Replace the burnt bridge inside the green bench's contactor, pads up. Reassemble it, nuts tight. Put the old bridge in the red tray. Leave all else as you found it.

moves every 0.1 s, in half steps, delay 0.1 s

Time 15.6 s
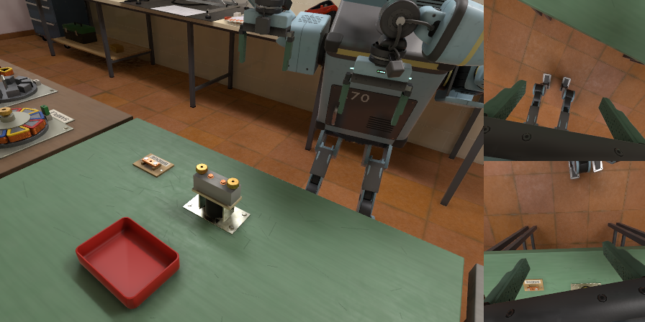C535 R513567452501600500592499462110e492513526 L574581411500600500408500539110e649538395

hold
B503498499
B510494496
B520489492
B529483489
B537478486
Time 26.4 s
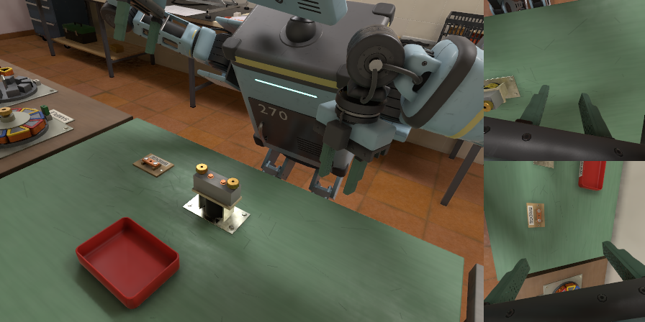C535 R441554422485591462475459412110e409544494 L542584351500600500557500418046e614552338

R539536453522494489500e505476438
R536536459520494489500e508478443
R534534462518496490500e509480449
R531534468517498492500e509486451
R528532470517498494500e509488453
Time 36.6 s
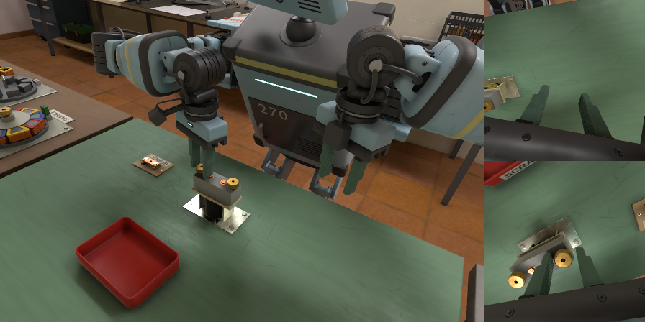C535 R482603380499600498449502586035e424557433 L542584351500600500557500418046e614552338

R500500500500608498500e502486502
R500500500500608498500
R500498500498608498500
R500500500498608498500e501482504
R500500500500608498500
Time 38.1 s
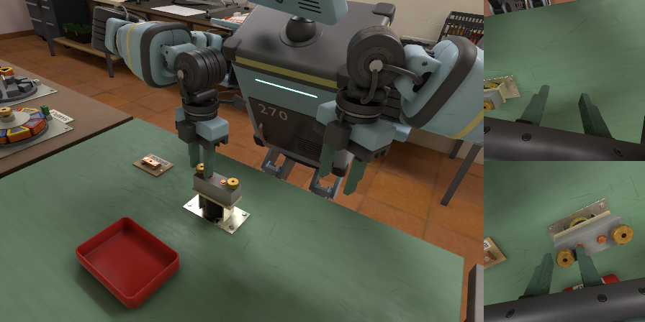C535 R482603380499600498556499417035e426544436 L542584351500600500557500418046e614552338

R500500500500608498500
R500500500498608498500e506482503
R500498498498592498484
R500500500500516498500e502492502
R500500500500436500500
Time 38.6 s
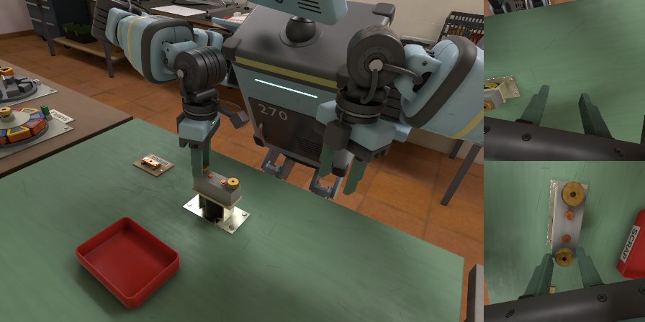C535 R482603380499600498470498404027e427541436 L542584351500600500557500418046e614552338

R500500500500398502500
R500500500500390502500
R500502502500390502492e494516499
R500502502499392504500
R500502502499390504500
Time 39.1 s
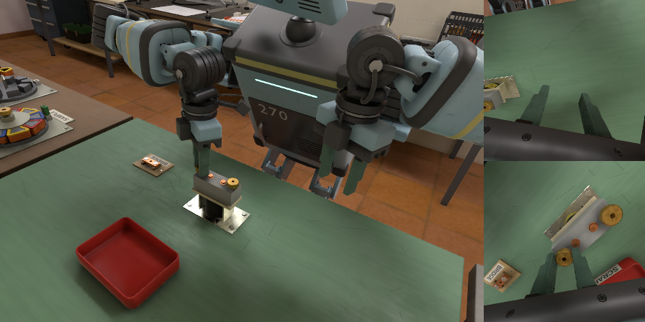C535 R482603380500600498561499420024e425546435 L542584351500600500557500418046e614552338

R500502502502390502500e499514496
R500502502502392502500
R500502502501392504500
R498502502501390504500
R497502504501392504500e501510496
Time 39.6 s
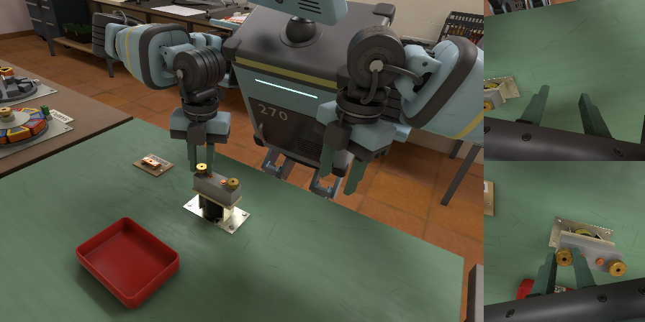C535 R482602380500600498599500512024e425551434 L542584351500600500557500418046e614552338

R497502504501392504500
R498502502499390504500
R498502502499390504500e501510496
R498502502499392504500
R498502502499390506500
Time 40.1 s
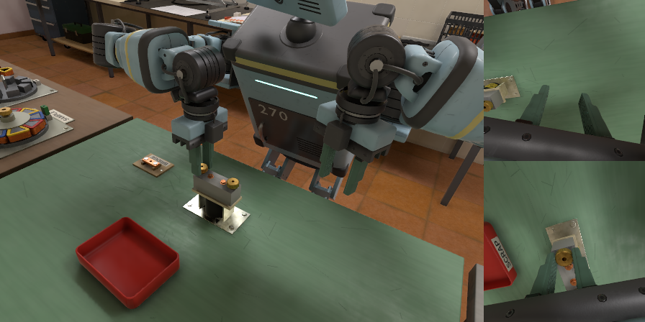C535 R482602380501600499541501591024e424554433 L542584351500600500557500418046e614552338

R498502502499392504500e500510498
R498502502499392504500
R498502502499390504500
R498502502500390502500e498510500
R498502502500392502500
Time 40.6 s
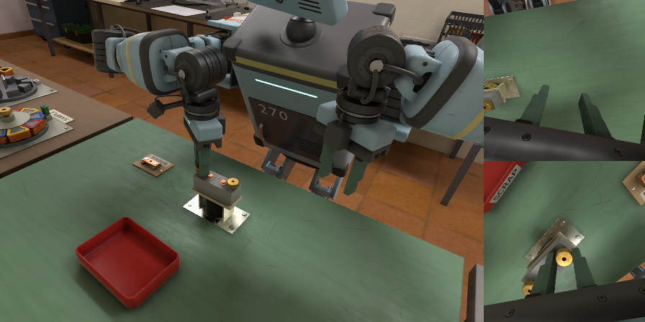C535 R482602380500600498442501582024e424558433 L542584351500600500557500418046e614552338

R498502500499392504504e500508498
R498502500501390504500
R498502500501392504500e500506498
R498502500502390502500
R498502500502392502500
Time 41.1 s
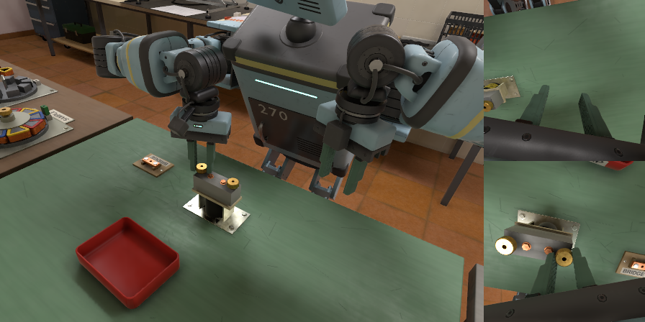C535 R482602380500600498400500492024e424560432 L542584351500600500557500418046e614552338

R498502500499400504500e503506496
R500504500500436502500
hold
hold
hold
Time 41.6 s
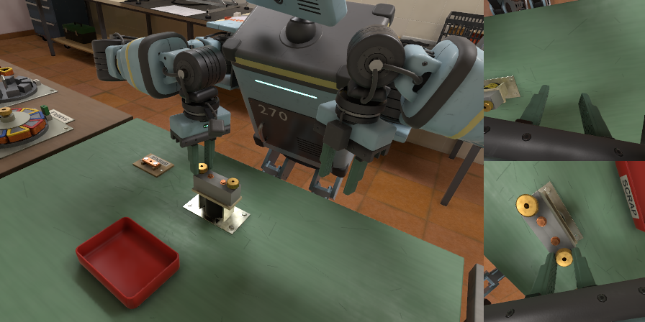C535 R482602380500600498422499438024e424562432 L542584351500600500557500418046e614552338

R500500500500500500500
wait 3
R500502500500546500511
R500502500500592500500
R500502500498608500500e500490502
R500500500498608498500
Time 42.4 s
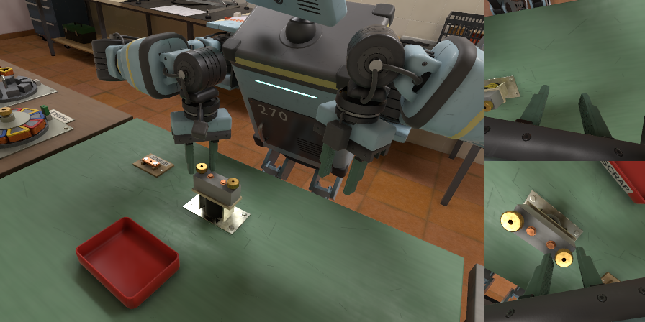C535 R482603380499600498401499487035e425561432 L542584351500600500557500418046e614552338

R500500500498610498500
R500500500500610498500e500488502
R500500500500608498500
R500500500500608498500
R500498500498608498500e500486502
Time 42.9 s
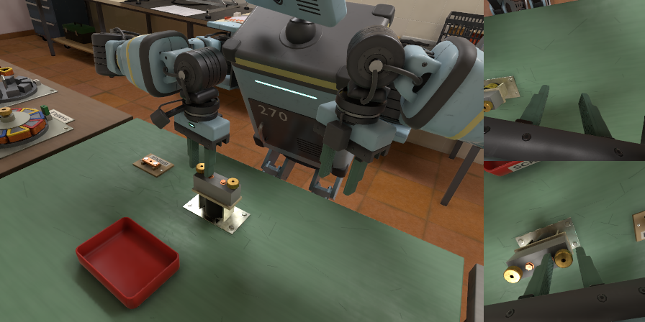C535 R482603380499600498438501579035e424558433 L542584351500600500557500418046e614552338

R500500500498608498500
R500500500500608498500
R500500500500610498500e502486502
R500500500498608498500
R500500500498608498500
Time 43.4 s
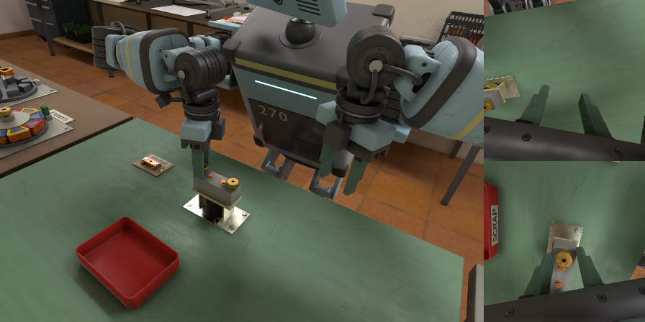C535 R482603380499600498536502593035e424555433 L542584351500600500557500418046e614552338

R500498500500608498500e504484501
R500500500500610498500
R500500500498608498500
R500500500499608496500e501484504
R500500500501610496500
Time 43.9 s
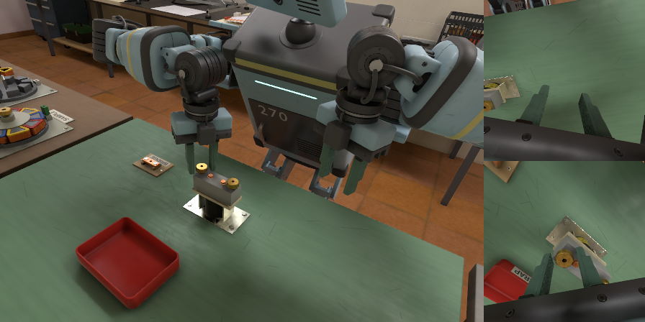C535 R482603380499600498598501517035e425551434 L542584351500600500557500418046e614552338

R500500500500608498500
R500500500500608498500e503480505
R500500500498608498500
R500498500498610498500
R500498500500610498500
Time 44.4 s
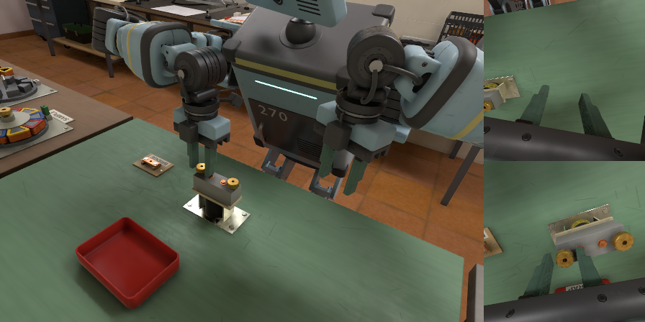C535 R482602380499600498565499424035e426546435 L542584351500600500557500418046e614552338

R500500500500608498500e505476505
R500500500498608498500
R500500500498608498500
R500500500501592496484
R500500500500518498500
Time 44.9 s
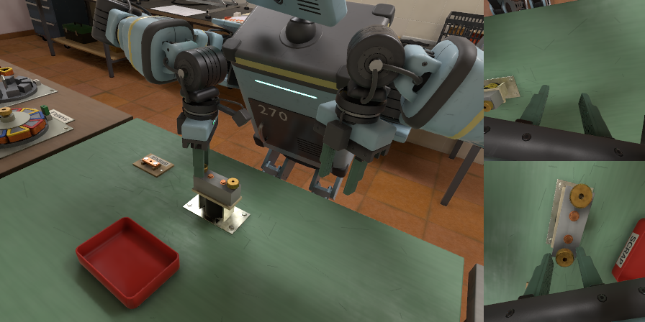C535 R482603380499600498473498404031e427542436 L542584351500600500557500418046e614552338

R500500500500436502500e498508498
R500500500500396502500
R500500500500392502500e494518497
R500500502500392502492
R500500502500392502500
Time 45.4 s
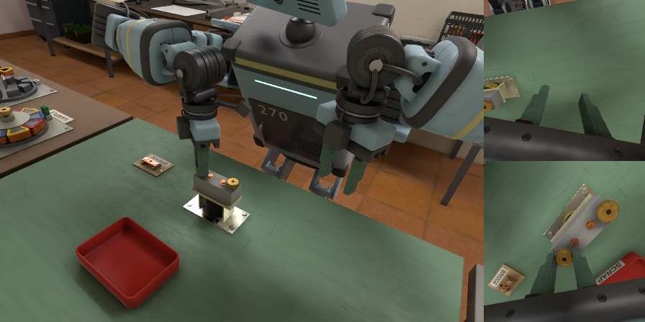C535 R482602380500600498553498415024e426546435 L542584351500600500557500418046e614552338

R500500502502390502500e499514496
R500500502501390504500
R500502502501390504500
R500502502501390504500e499514496
R500502502501392504500
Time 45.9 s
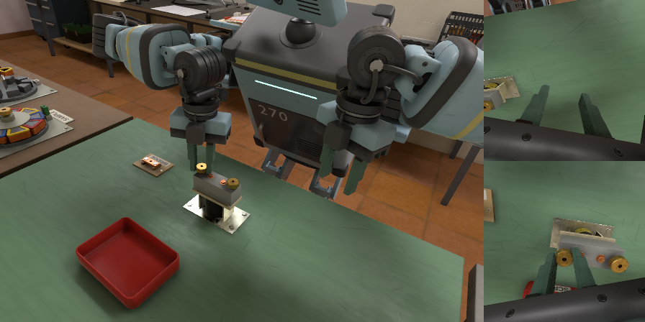C535 R482602380500600498600500503024e425550434 L542584351500600500557500418046e614552338

R500502502499390504500
R500502502499390504500e498512498
R500502502501392504500
R500502502501392504500
R498502502499390504500e498508500
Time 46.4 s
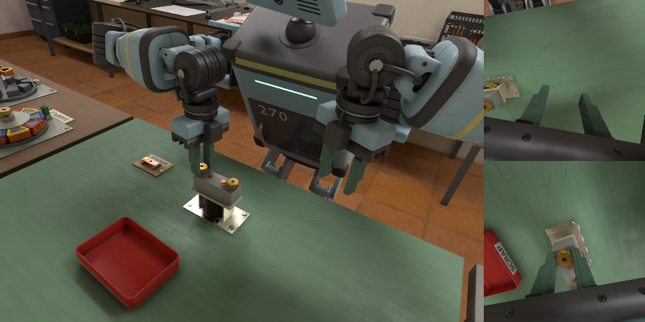C535 R482602380500600499549501587024e425555433 L542584351500600500557500418046e614552338

R498502502500390502500
R498502502500390502500
R498502502499392504500e501512496
R498502500499392504500
R498502500499390504500e500508498
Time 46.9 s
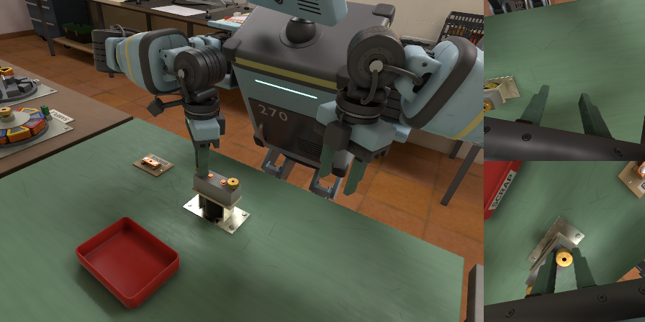C535 R482602380500600498450501586024e424558433 L542584351500600500557500418046e614552338

R498502500502390502500
R500502500502392502500
R500502500500392502500e500508498
R500502500499392504500
R500502500499390504500
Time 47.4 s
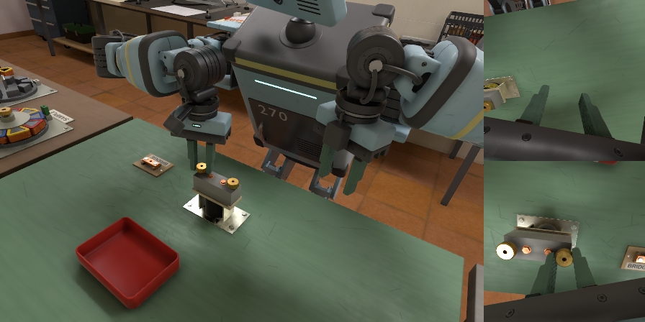C535 R482602380500600498400500501024e424560432 L542584351500600500557500418046e614552338

R500502500501390504500e500508498
R500502500502398502500
R500502500500436502500
hold
hold
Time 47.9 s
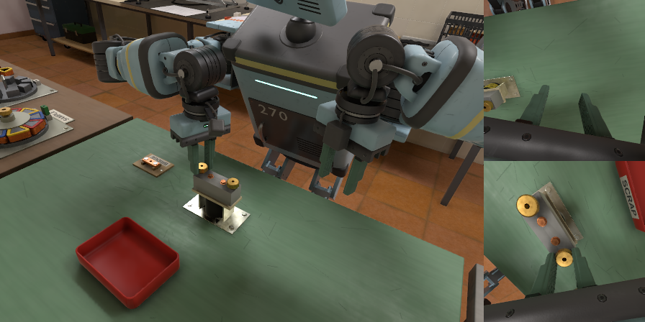C535 R482602380500600498423499437024e425562432 L542584351500600500557500418046e614552338

R500502500500500502500
R500502500500508502511
R500502500500546500500
R500502500498586500500e500490502
R500500500498604498500
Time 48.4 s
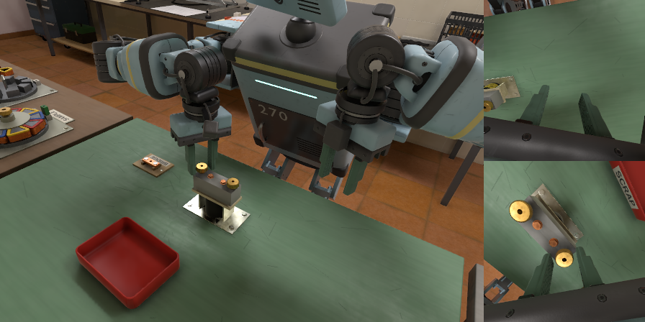C535 R482602380499600498406499465035e425561432 L542584351500600500557500418046e614552338

R500500500498606498500e497486506
R500500500500606498500
R500498500500608498500
R500500500500608498500
R500500500498608500500e500484502
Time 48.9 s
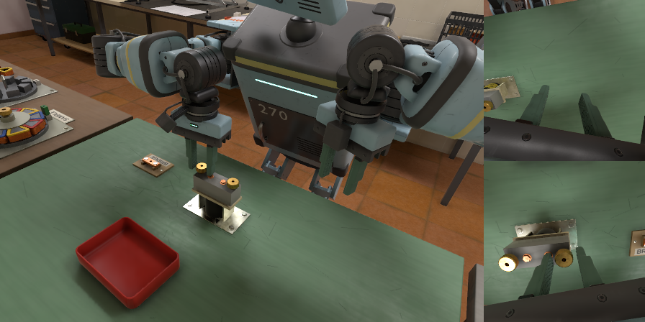C535 R482602380500600498421501561035e424559432 L542584351500600500557500418046e614552338

R500500500498606500500
R500498500500606498500
R498498500501608496500e499488504
R500500500498608498500
R500500500498606498500
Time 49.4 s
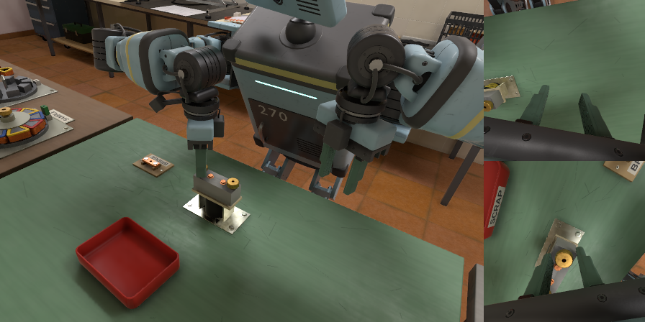C535 R482602380499600498510502599035e424555433 L542584351500600500557500418046e614552338

R500502500500606498500e502486502
R500500500500608498500
R500498500500608498500
R500500500500608498500e499484506
R500500500498606498500
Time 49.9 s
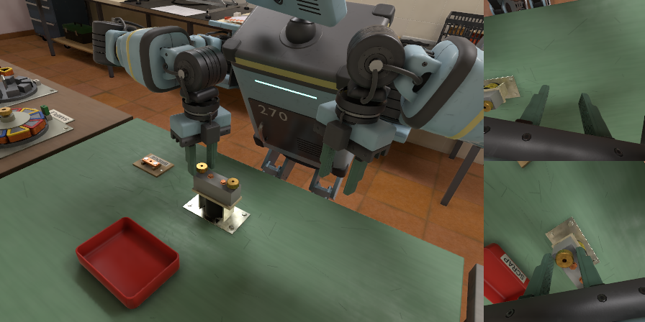C535 R482602380499600499590501544035e425552434 L542584351500600500557500418046e614552338

R500500500498606498500
R500500500500608498500
R500498500500606498500e504482503
R500500500498608498500
R500500500498606498500e501482506
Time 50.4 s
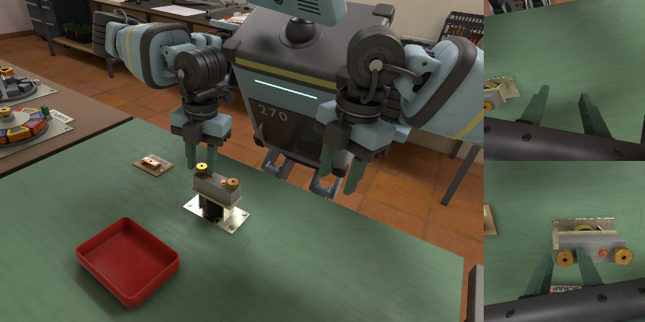C535 R482602380499600498584500446035e425548435 L542584351500600500557500418046e614552338

R500500500501606496500
R500498500499606496500
R500500500500590498484e503482505
R500500500500516500500
R500500500500436502500
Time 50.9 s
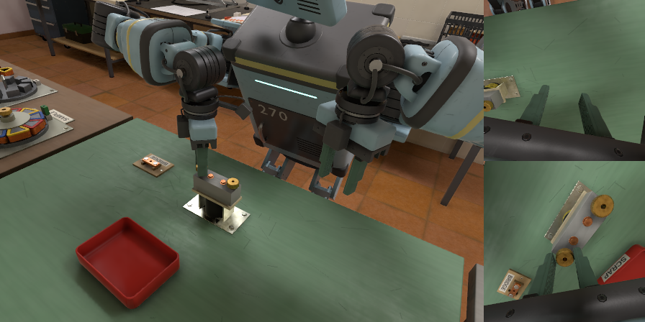C535 R482602380500600498528499404025e426544436 L542584351500600500557500418046e614552338

R500500502500400502500e496516497 L500500500
R500500502500394502500
R500500502501392504492
R500500502501392504500e496514497
R500500502502394502500
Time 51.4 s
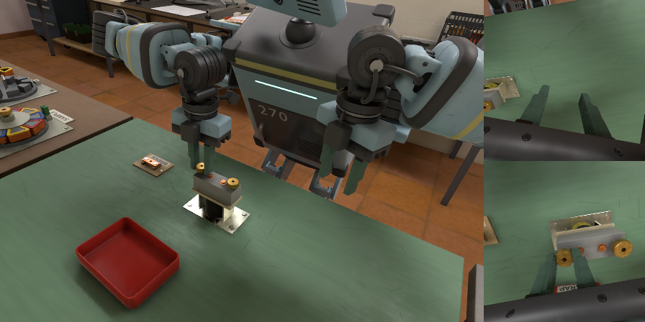C535 R482602380500600498595500470024e425549435 L542584351500600500557500418046e614552338

R500502502502392502500
R500502502501394504500e498510498
R500502502499394504500
R498502502499392504500
R498502502501392504500e501510496
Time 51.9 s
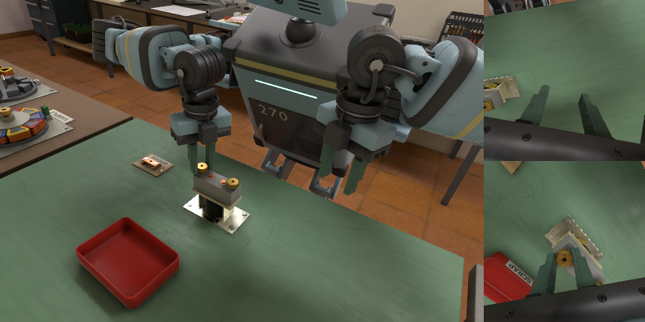C535 R482602380500600498576501565024e424553434 L542584351500600500557500418046e614552338

R498502502501392504500
R498502502499392504500
R498502502499392504500e498514498
R498502502499394504500
R498502502500392502500e498508500
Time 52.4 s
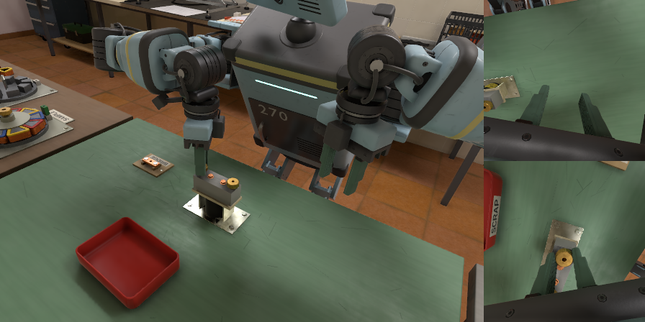C535 R482602380500600499484501599024e425557433 L542584351500600500557500418046e614552338

R498502502500392502500
R498502502499394504500
R498502502499394504500e500508498
R498502502502392502500
R498500502502392502500
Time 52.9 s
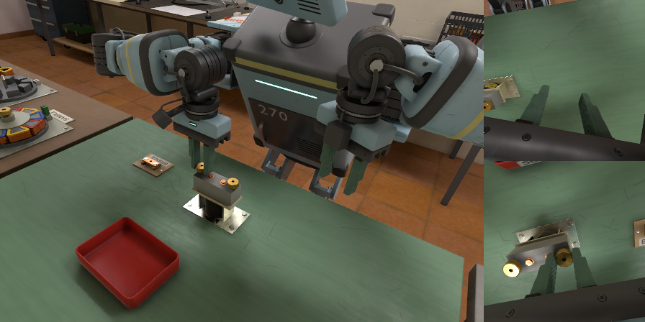C535 R482602380500600498408501538024e424559432 L542584351500600500557500418046e614552338

R498500502501392504500e503504496
R500498502501394504500
R500498502499394504500
R500498502500400502500
R500496502500438502500
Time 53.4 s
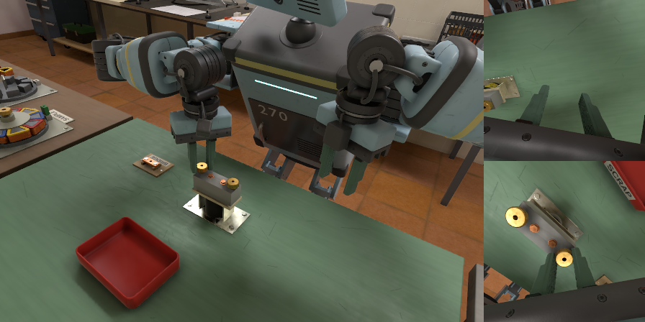C535 R482602380500600498417499444024e424562432 L542584351500600500557500418046e614552338

R500498502500478502500
R500498502500496502500
hold
R500500500500500500500
hold
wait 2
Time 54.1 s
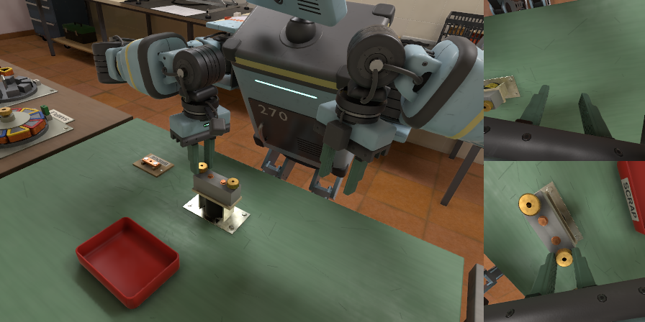C535 R482602380500600498424499436024e425563432 L542584351500600500557500418046e614552338

R500498502500546502511
R500498502500594500500
R500498502500610498500e500490502
R500502500500608498500
R500502498498608498500
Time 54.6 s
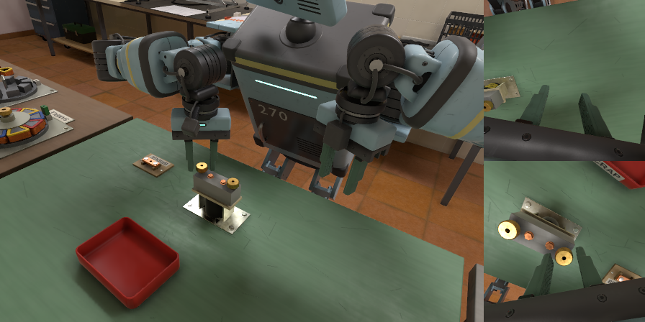C535 R482602380500600499400500506035e425561432 L542584351500600500557500418046e614552338

R500502500498610500500e500490502
R500500500500608498500
R500500500500610498500e502486500
R498502500500610498500
R500500500498608498500
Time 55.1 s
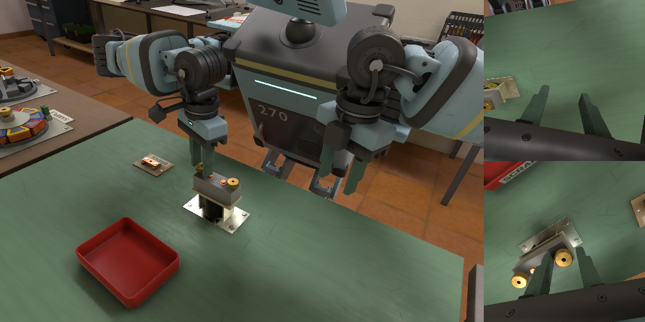C535 R482602380499600498454501589035e424559432 L542584351500600500557500418046e614552338

R500500500498610498500e497486506
R500500500500608498500
R500500500500610498500
R500500500500610498500e499488504
R500500500498608498500
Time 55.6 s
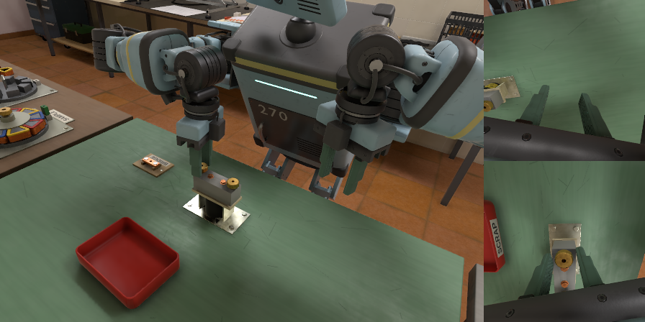C535 R482602380499600498553502585035e424555433 L542584351500600500557500418046e614552338

R500500500498594498484
R500500500500516500500
R500500500502436500500e503504496
R500500500502398502500
R500500500500390502500
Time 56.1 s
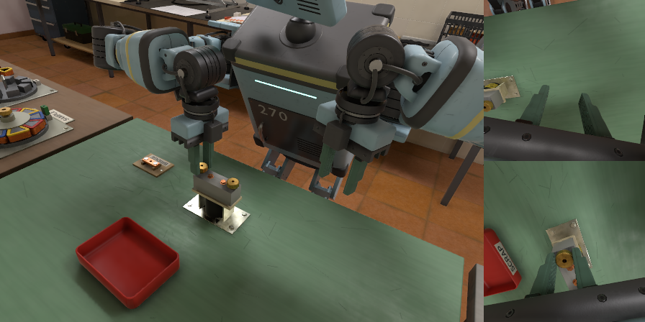C535 R482602380499600498548502588024e424556433 L542584351500600500557500418046e614552338

R500500500500390502492e498508498
R502500500500390502500
R502500502500390502500
R502500502502390502500e503510494
R502500502502390502500
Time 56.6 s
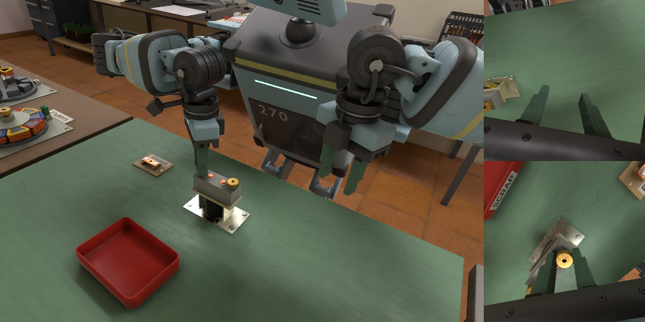C535 R482602380500600498449501586024e424559432 L542584351500600500557500418046e614552338

R502500502500392502500e500510498
R501500504502390502500
R499498504501390504500e503506496
R499498504501390504500
R499496504502390502500e503504496
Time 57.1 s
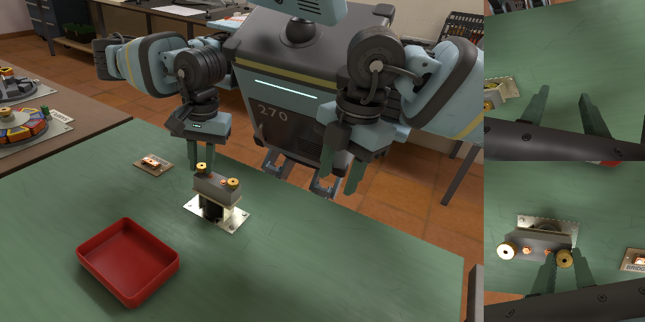C535 R482602379500600498400500500024e425562432 L542584351500600500557500418046e614552338

R499496504502390502500
R499496504502400502500
R497496504500436502500
R497496504500478502500
hold
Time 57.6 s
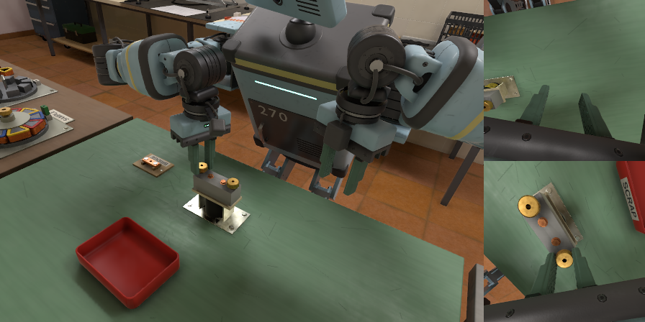C535 R482602379500600498424499435024e425564431 L542584351500600500557500418046e614552338

hold
R500500502500500500500
hold
hold
hold
R500500500500500500500
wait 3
R500498502500546502511e497470508
R497496504500590500500e499460508
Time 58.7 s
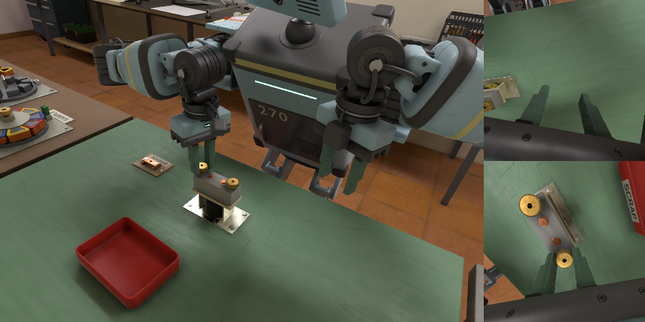C535 R482602379500600498421499438025e425561431 L542584351500600500557500418046e614552338

R498496502500606498500
R500500500498608498500
R500502500498610498500e500486502
R500502500500608498500
R500500500500608498500
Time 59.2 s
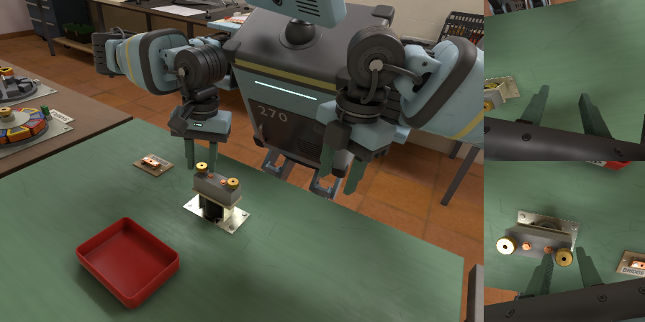C535 R482602380500600498406500534035e424557433 L542584351500600500557500418046e614552338

R500502500500608498500e502486502
R500502500500610498500
R500500500498608498500
R500500500498608498500e501482504
R500500500500610498500
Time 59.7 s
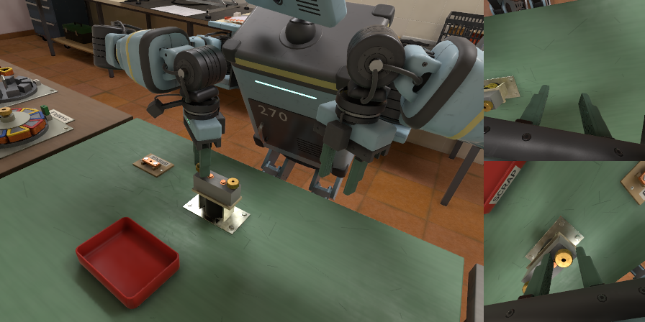C535 R482602380500600498480502598035e425553434 L542584351500600500557500418046e614552338

R500500500500610498500
R500500500500610498500
R500500500500610498500e501484504
R500500500500600498484
R500498500500526500500
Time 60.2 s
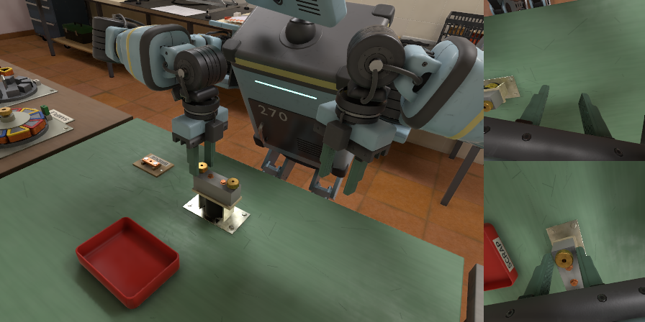C535 R482602380499600499574502567035e425550434 L542584351500600500557500418046e614552338

R500500500500440500500e498506500
R500500500500400502500
R500500500500392502500
R500500500500390502492e498514498
R500500500500390502500
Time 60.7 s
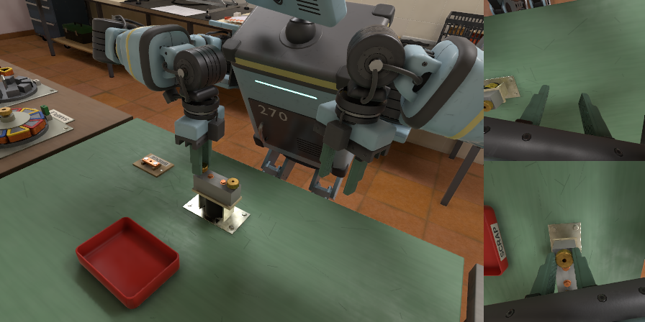C535 R482602380500600498521502598024e425553434 L542584351500600500557500418046e614553338

R500500502499390504500
R500500502499390504500e501510496
R502500502502390502500
R500500502502392502500e500506498
R500500502502390502500
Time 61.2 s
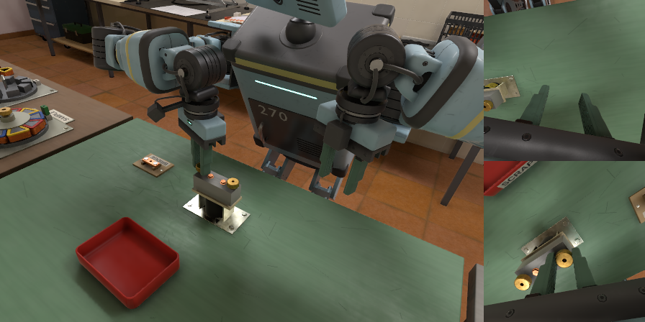C535 R482602380500600498427501568024e424556433 L542584351500600500557500418046e614552338

R500500502501390504500
R499498504499392504504e500508498
R499498504502392502500
R499496504502390502500
R499496504501396504500e503502496
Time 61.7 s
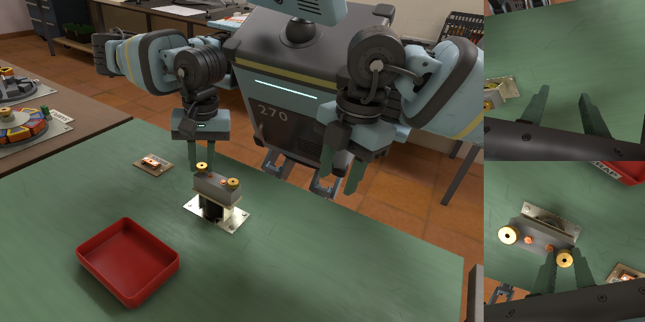C535 R482602379500600498404500472024e424560432 L542584351500600500557500418046e614552338

R499496504499432504500
R498496502500474502500
hold
hold
R500500500500500500500
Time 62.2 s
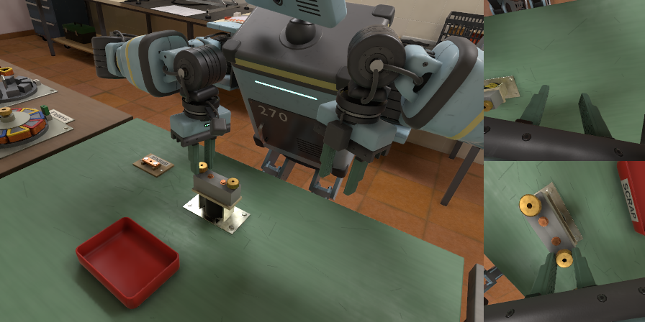C535 R482602380500600498424499435024e424560432 L542584351500600500557500418046e614552338

hold
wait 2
R498498502500546500511
R497498504500590500500
R500498502500606498500e497486506
R500500500500608498500
